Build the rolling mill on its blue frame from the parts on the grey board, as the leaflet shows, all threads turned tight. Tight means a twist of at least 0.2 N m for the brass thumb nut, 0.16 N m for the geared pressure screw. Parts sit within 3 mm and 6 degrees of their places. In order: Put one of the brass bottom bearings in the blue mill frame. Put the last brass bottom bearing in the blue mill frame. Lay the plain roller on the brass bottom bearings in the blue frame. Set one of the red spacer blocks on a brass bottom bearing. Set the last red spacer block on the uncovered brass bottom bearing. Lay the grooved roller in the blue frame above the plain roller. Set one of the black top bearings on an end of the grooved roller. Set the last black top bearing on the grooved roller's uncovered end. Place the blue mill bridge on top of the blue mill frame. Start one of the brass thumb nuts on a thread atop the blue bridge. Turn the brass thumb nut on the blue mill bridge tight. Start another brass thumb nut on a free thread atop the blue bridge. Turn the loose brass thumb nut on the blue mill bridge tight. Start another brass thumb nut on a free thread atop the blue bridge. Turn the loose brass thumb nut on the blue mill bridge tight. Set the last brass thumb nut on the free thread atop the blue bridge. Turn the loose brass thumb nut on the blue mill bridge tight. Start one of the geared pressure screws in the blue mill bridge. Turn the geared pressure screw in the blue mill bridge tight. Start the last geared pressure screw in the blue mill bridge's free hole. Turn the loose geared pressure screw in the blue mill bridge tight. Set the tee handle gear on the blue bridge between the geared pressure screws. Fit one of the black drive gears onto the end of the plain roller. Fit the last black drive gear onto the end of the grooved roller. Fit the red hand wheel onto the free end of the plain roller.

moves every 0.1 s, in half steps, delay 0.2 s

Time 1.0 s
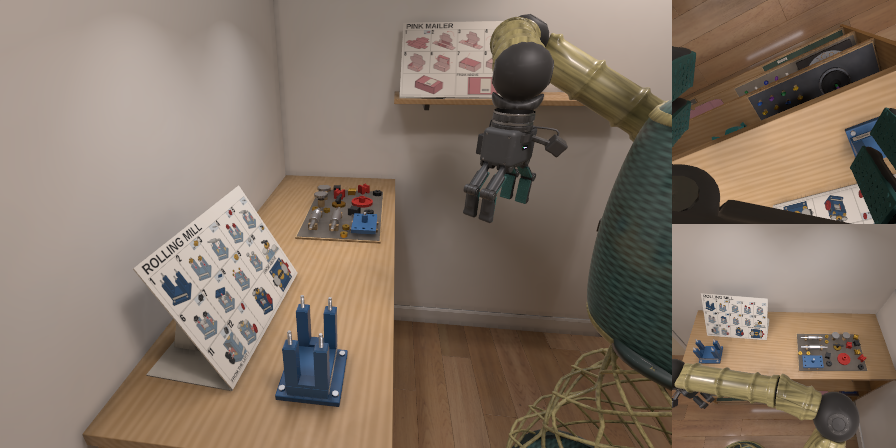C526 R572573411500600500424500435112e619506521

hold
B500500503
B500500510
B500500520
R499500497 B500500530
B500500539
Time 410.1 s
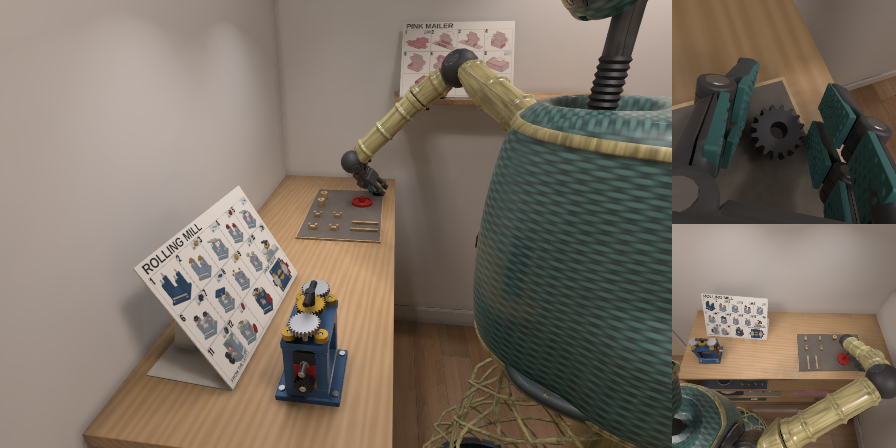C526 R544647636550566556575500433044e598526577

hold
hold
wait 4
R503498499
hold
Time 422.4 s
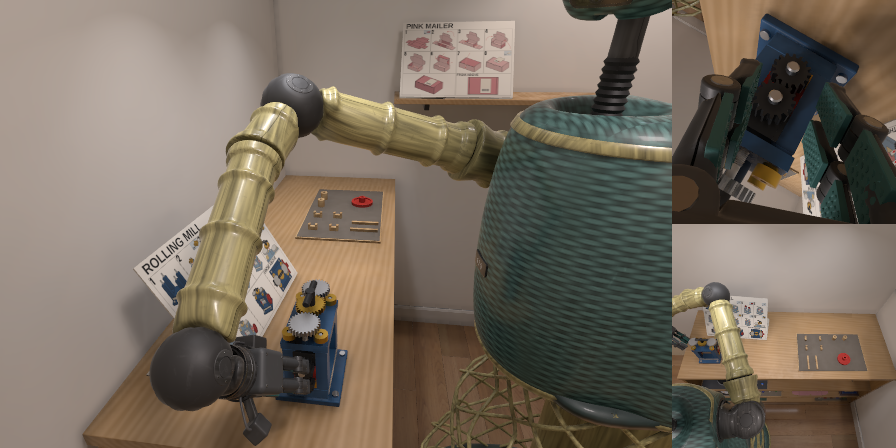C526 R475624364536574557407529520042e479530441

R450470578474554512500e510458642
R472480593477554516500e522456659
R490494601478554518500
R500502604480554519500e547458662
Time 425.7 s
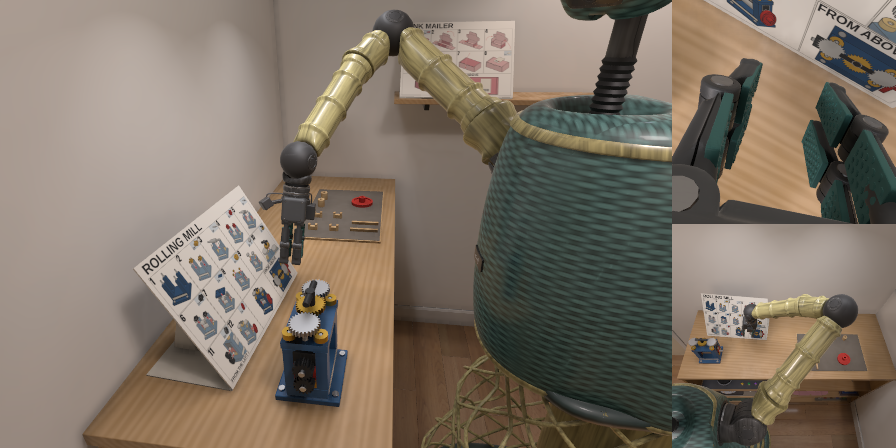C526 R474624466488598481506520598042e551501554

R502498501500502500500 B500500427
B500500429
B500500433
R499500497 B500500440
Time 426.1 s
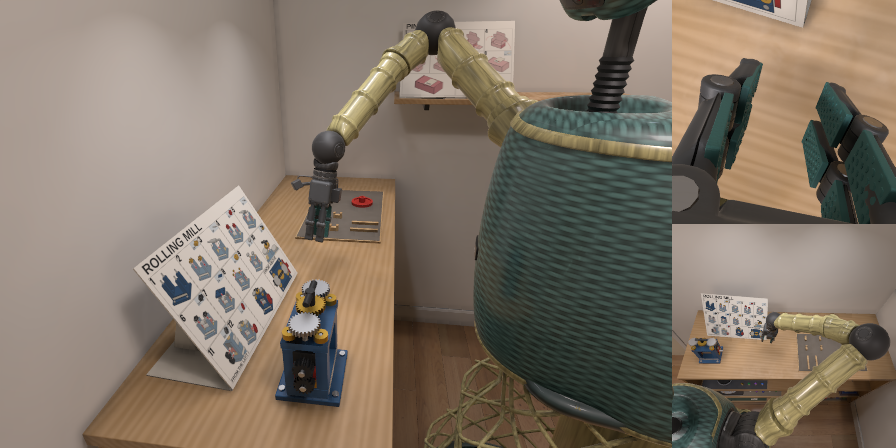C526 R491624496484597484528520594042e585501565

B500500449
R499500497 B500500462
R497500496 B500500475
B500500489
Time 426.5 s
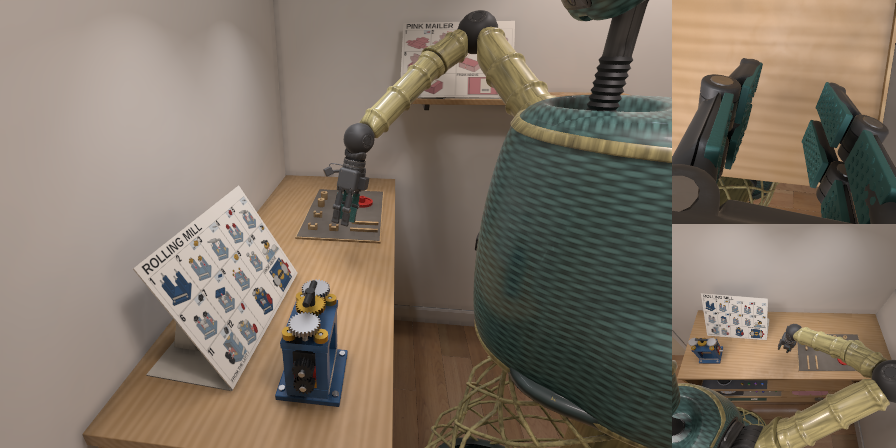C526 R509624516482597487544520588042e611501568

R495500497501498498500
hold
R499500497500500500500
R503500499
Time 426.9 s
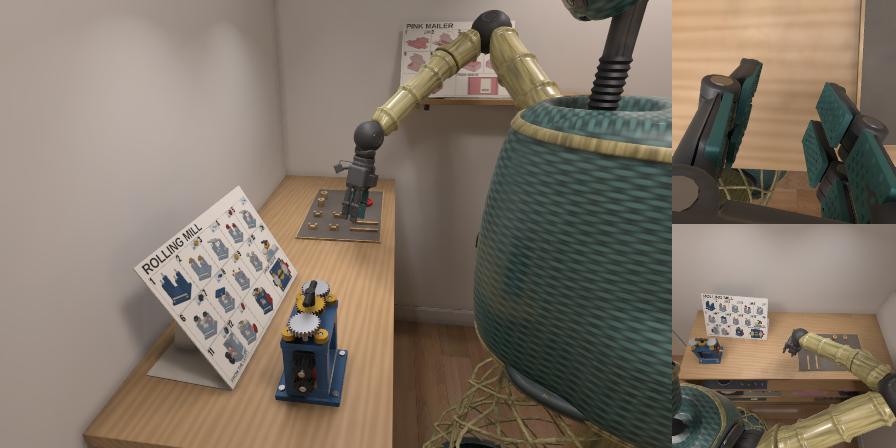C526 R512624519482598488546519587042e614501568

hold
hold
R501500512502504501500
R503502526503510504500
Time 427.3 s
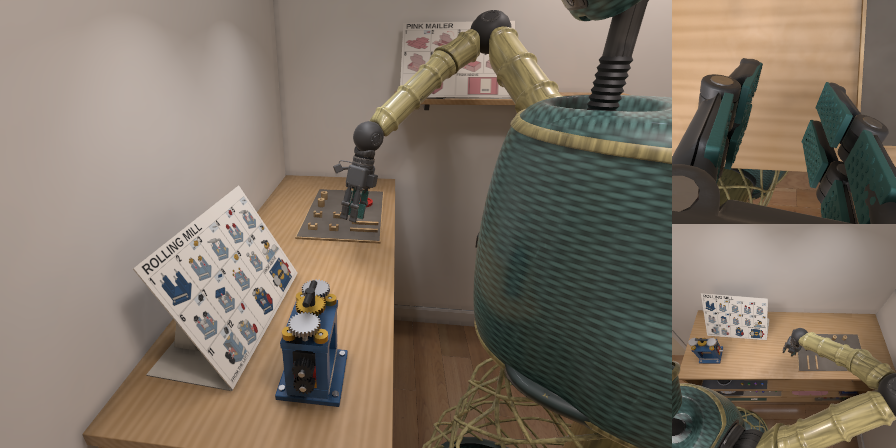C526 R512624519482598488546520587042e614501568

R506504549507520508500
R510506573513530510500
R512508592516542512500
R515508604523550513500e512462475
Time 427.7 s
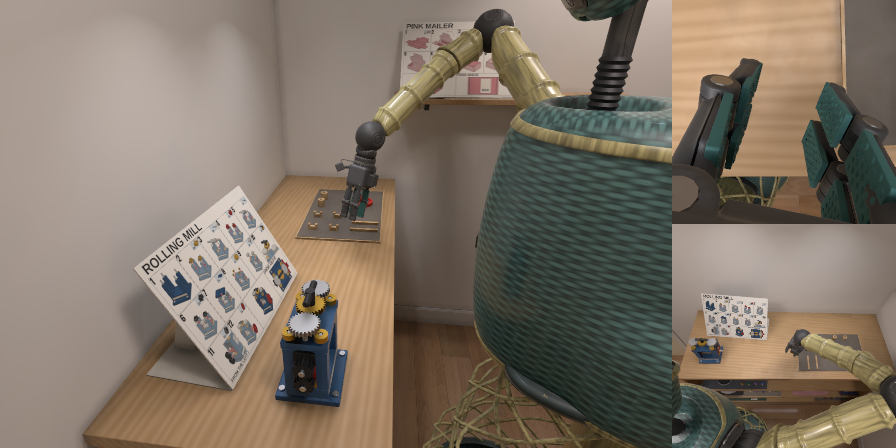C526 R513624527477597494555518582042e618498567

R514508611527554513500e500468478
R515508613528556511500
R515508613530558507500
R515508613531558506500
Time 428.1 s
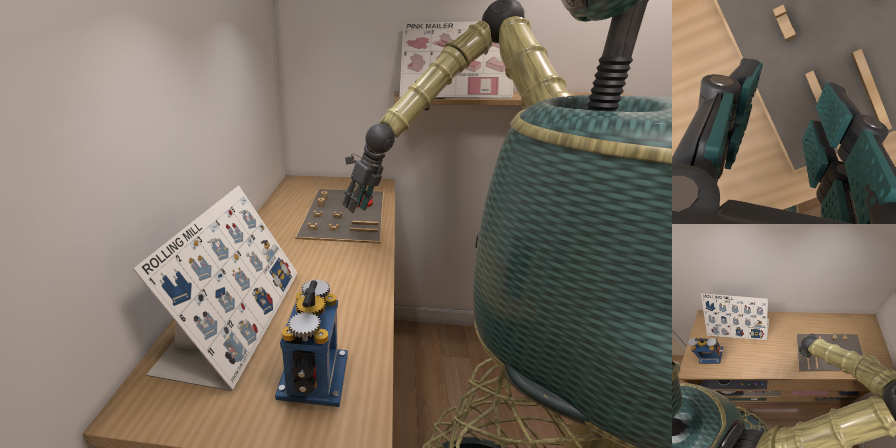C526 R516627553470593524583513555042e620493563

R517510614530558501500
R517508614531556499500
R518508612531556495500
R519508611530558492500
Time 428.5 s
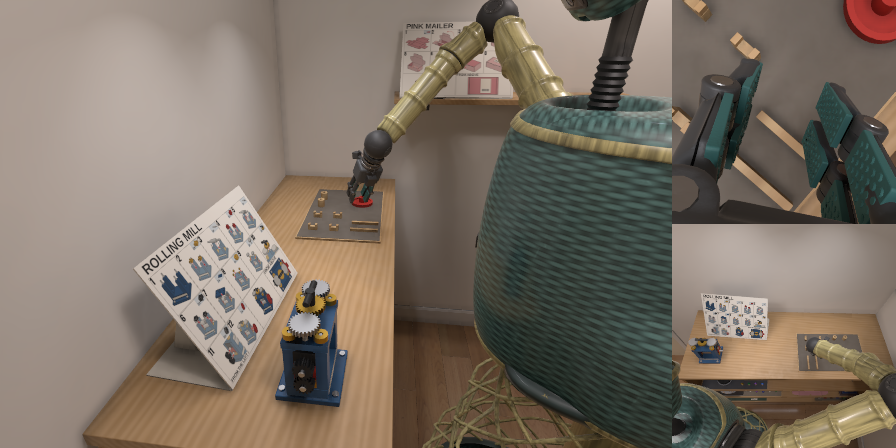C526 R520628575482585549597507522042e611494563

R518508608528556491500
R517508605527550490500
R515510591519538492500
R511510570514524493500
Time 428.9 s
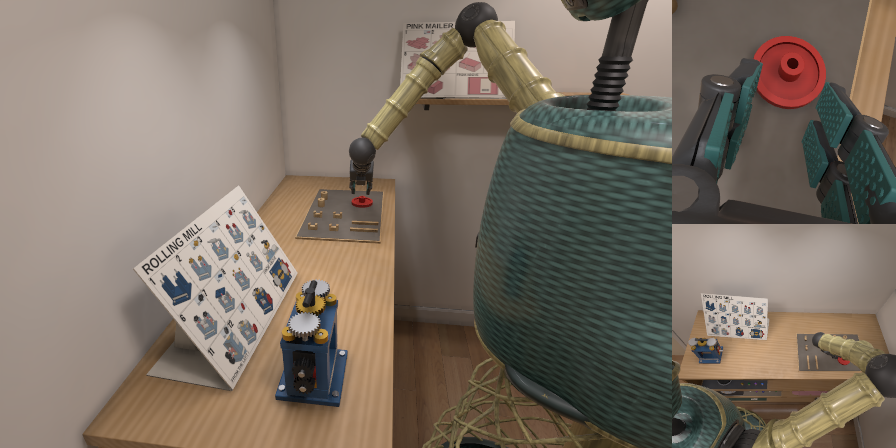C526 R524631602515571569597501478042e595499562

R508514539509512495500
R503518517504506497500
R500512504
hold
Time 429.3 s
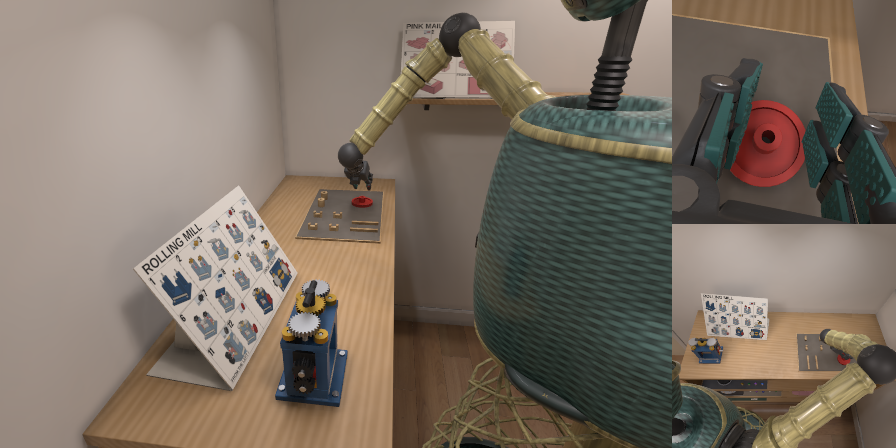C526 R526634612526566570594500466042e589504563

hold
hold
hold
hold
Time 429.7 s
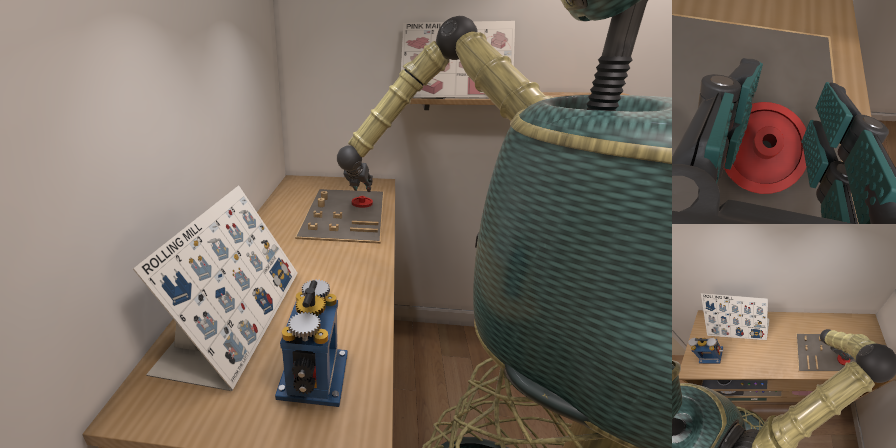C526 R526635613526566571594500466042e588504563

R503500499
hold
hold
hold
R498510499500500500496
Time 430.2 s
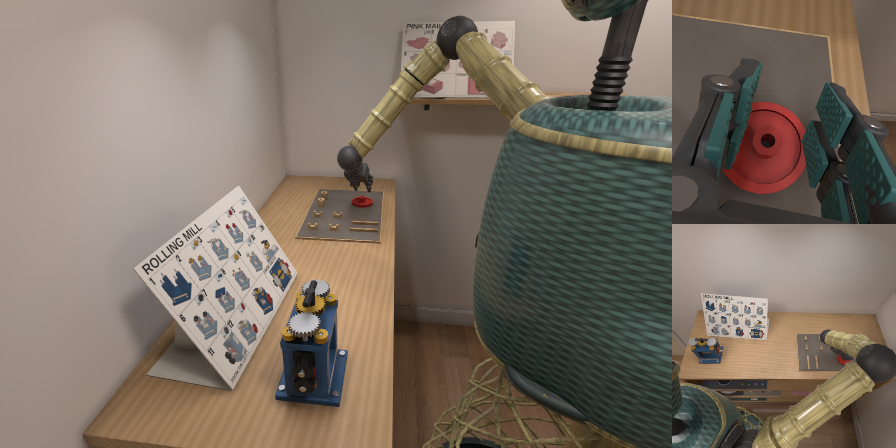C526 R526635613526566571594500466042e589504563

R498522499
R498536499
R498544499
R498536499
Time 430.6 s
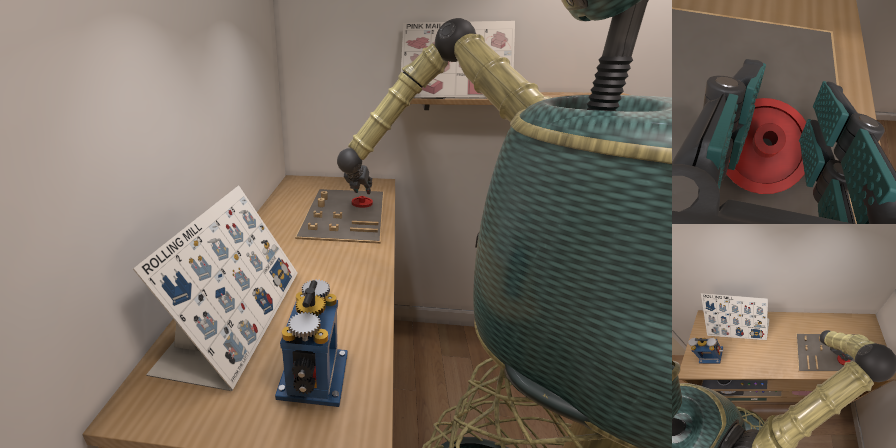C526 R526641613526566570594500466038e586507564

R501524498
R501510498
hold
hold
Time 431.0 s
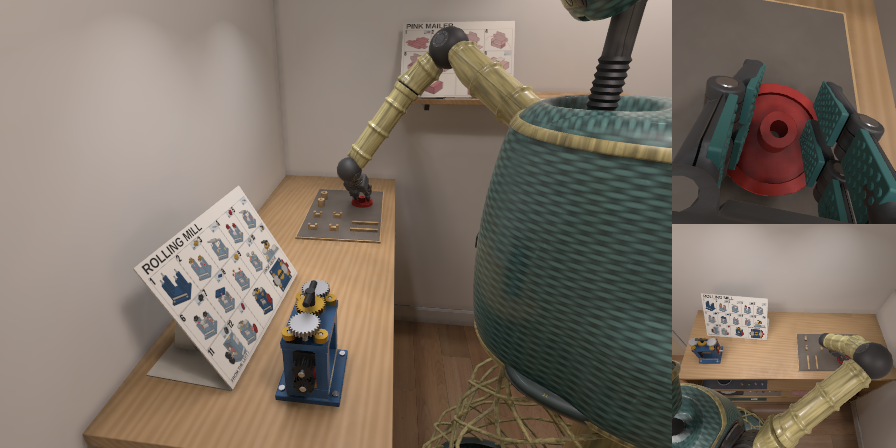C526 R526645613526566571594500466038e584511565

R499498497500498500477
hold
hold
R500500500
hold
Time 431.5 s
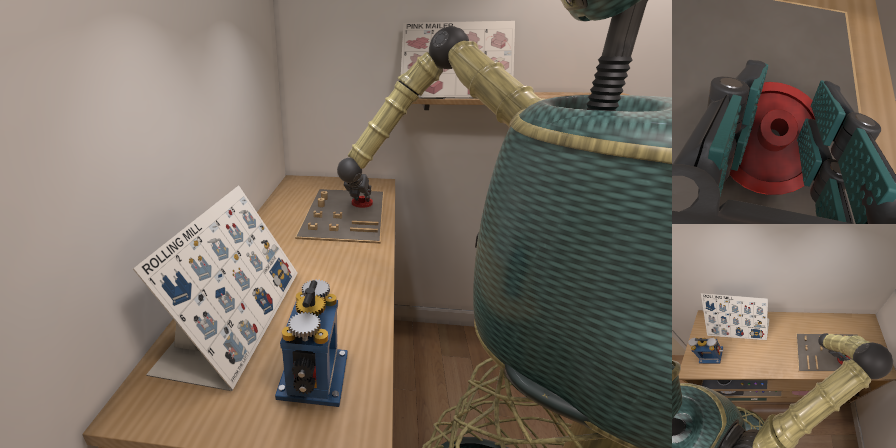C526 R526645613525566571594500467025e584511565

hold
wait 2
R500488500
R501472498
R500454491
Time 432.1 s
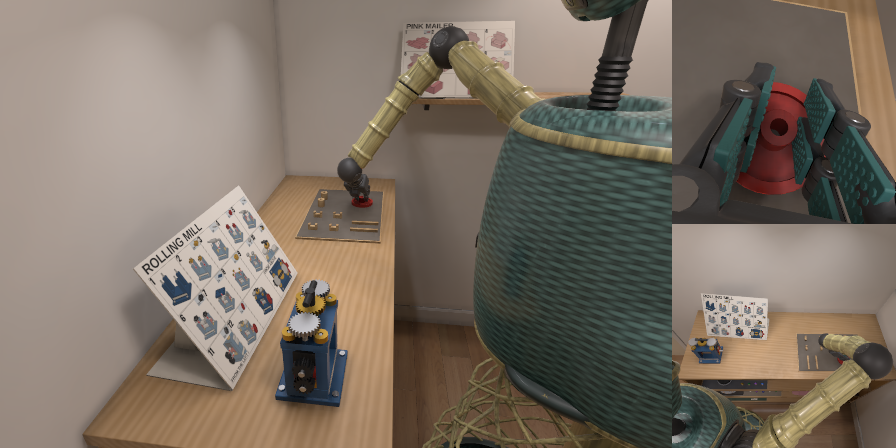C526 R526644613525566571594500467024e584510565

R496442480499500502500
R491456458495500502500
R488478437490500502500
R482490412484498506500
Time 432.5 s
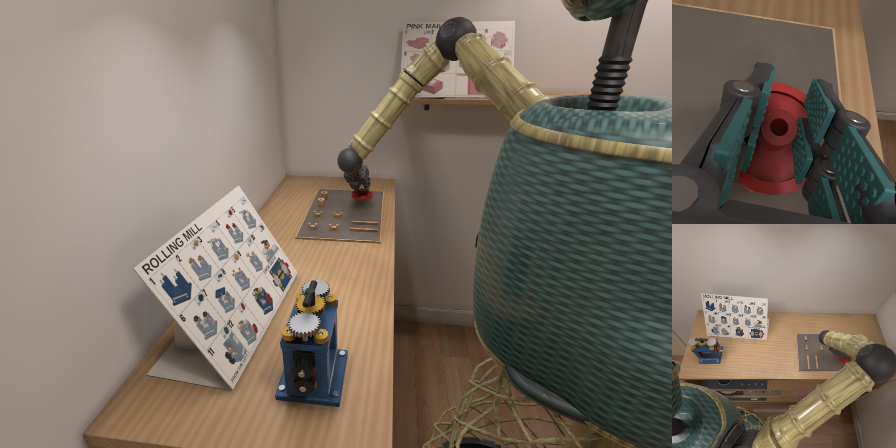C526 R524634606524568569594500467024e589503562

R478494392476498509500
R479492381471496510500
R478492379469496510500
R477494376467496509500
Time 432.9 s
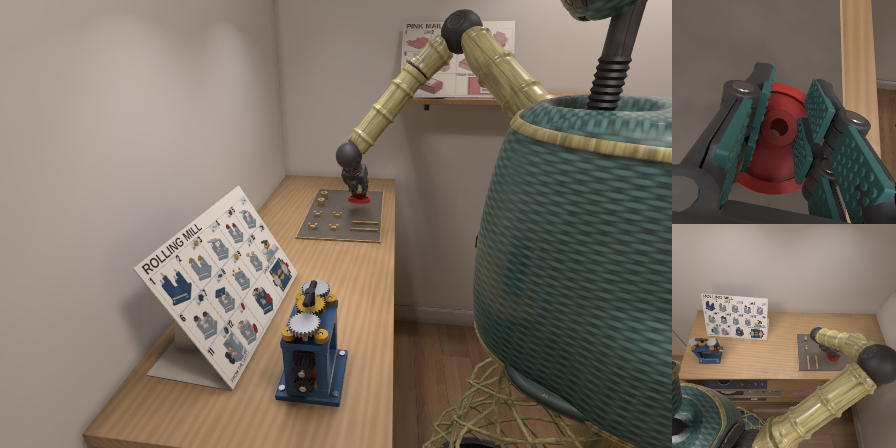C526 R521633586519579558595501469024e593500561

R476494378466496511500
R477494376466496511500
R477494376466496511500
R477496376465496508500
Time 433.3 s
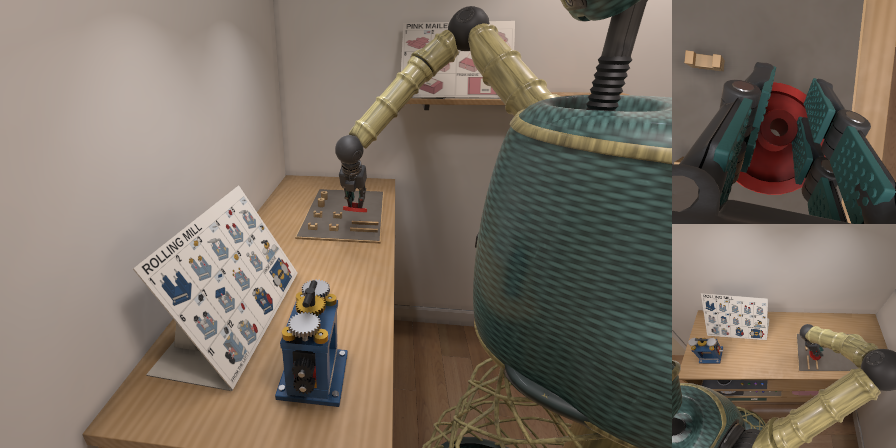C526 R516631559511592539596500472024e597499562

R477496376465496508500
R476496378467496509500
R477496376466496511500
R477496376464496510500
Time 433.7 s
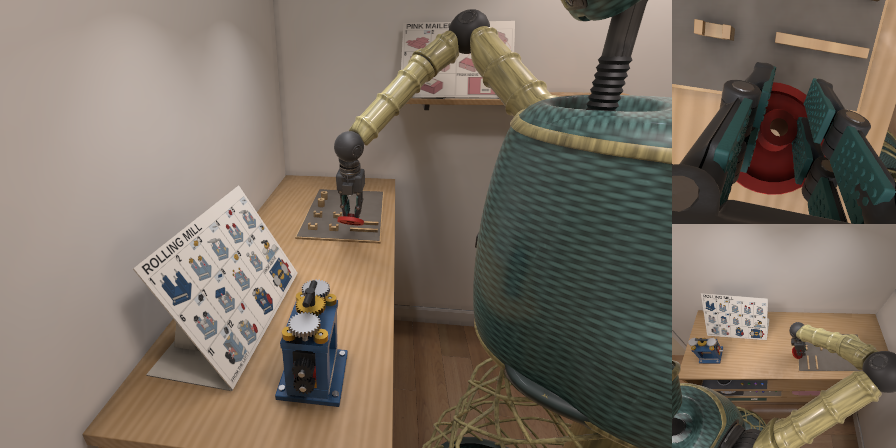C526 R510630529503599513597500475024e596501564

R477496376465496508500
R477496376465496508500
R475496375465496508500e475544515
R477494376465496508500e471548515
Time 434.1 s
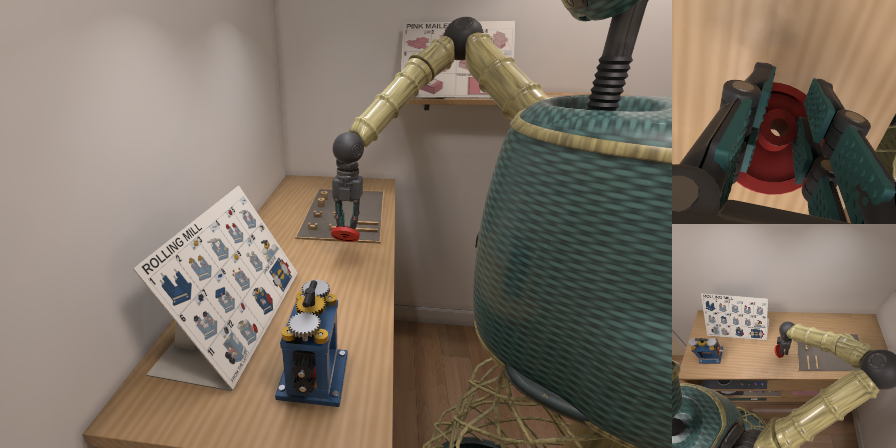C526 R505629501497599488598500478024e592506565

R477494376465496508500e465548512
R477496376465496508500
R477496376463496507500
R476494378463496507500
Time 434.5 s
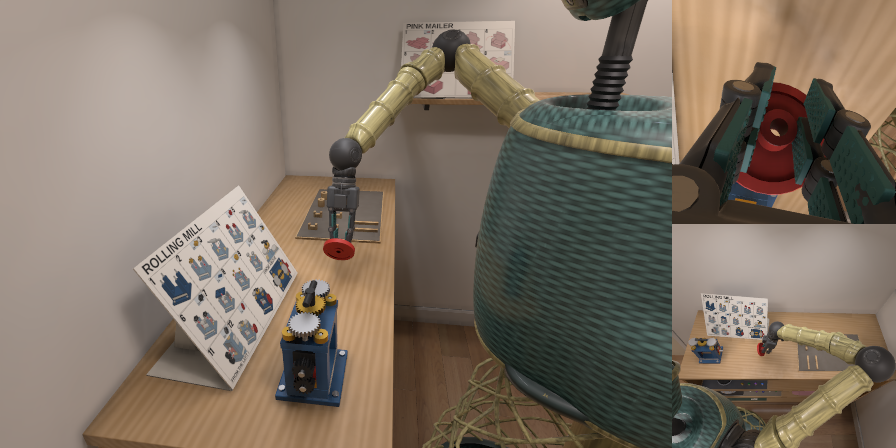C526 R501628474493593464598500482024e584515567

R476494378466496506500
R477494376466496506500
R476494378466496506500
R480496393476498504500
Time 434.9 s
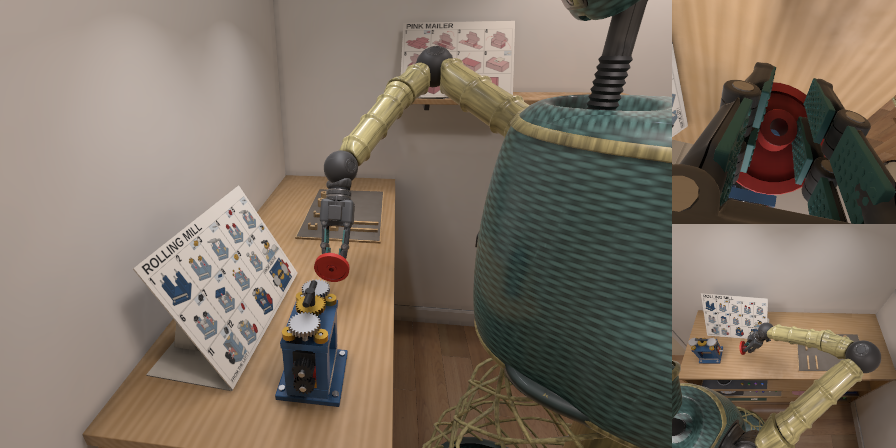C526 R496627447492581443599500485024e571527566

R484496413486500502500
R488498437492500503500
R492498461
R497498483
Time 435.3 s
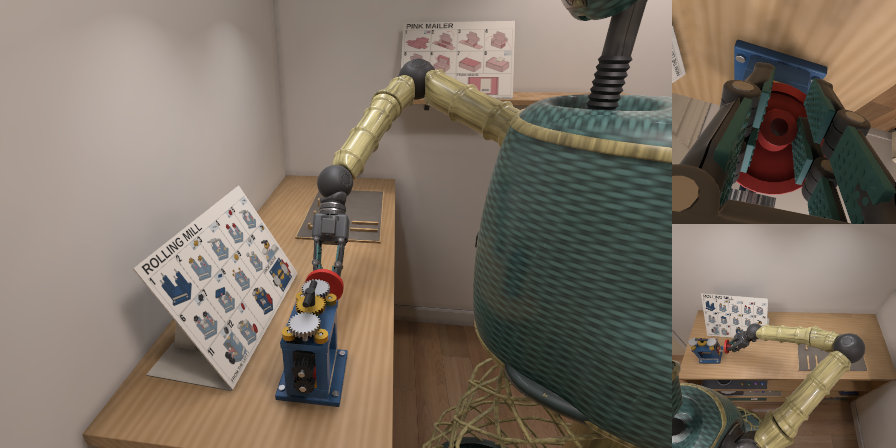C526 R493626431491576435599500486024e559532560

hold
hold
R498512499
R498528499
